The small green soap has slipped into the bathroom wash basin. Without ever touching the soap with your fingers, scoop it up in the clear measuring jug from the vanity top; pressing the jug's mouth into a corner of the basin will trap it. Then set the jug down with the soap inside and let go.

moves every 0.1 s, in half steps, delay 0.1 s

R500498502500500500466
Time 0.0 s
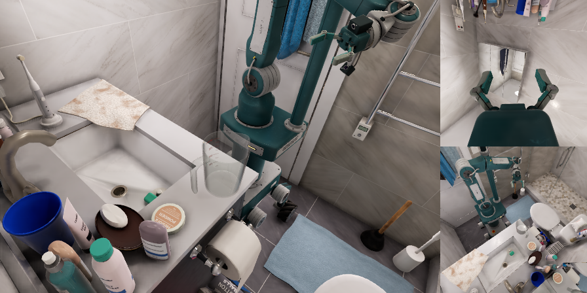C542 R559550386410526464542518411070

R490502498497500497500
R476508490489500493500
R458516479483498487500
R441524471475498483500
R432526468472498480500
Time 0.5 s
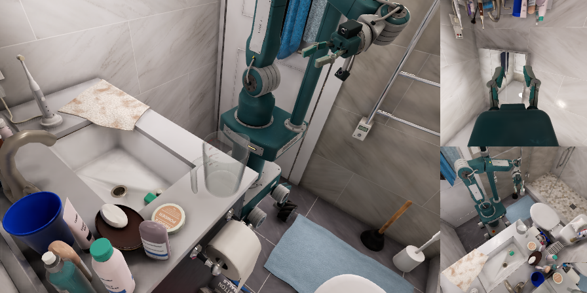C542 R553553382413528460543507410035

R430526468468496479500
R430526468468496479500
R430524468468496479500
R431522470469498478500
R430522474471496476500
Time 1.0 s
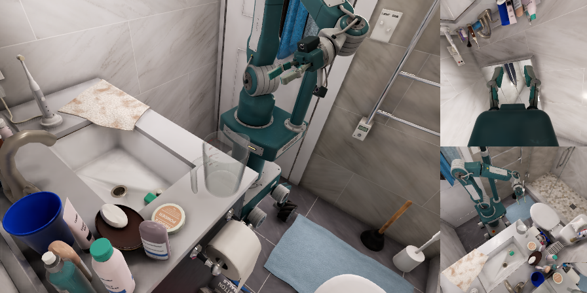C542 R534561372420532450543473414036

R432524474471496476500
R432526476472496474500
R433526479474496473500
R437524482476498471500
R440524483479498468500
